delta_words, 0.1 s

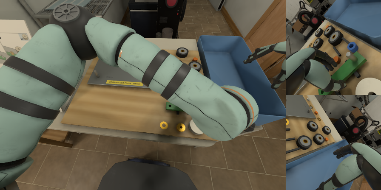R 329 244 217, 0 100 0, -22 0 98, 81, tips 13 -10 103, 18 89 104, 3 90 105. L 146 349 165, 0 100 0, -12 0 -99, 35, tips 13 -16 105, 18 -63 105, 4 -63 105. Base. Head 7 42. Camera 392, -3 85 52, 100 4 0

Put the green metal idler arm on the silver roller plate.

R right 0t500500500i500500500 L down 11 close 8t500497499i500504500m500505500 B500500500
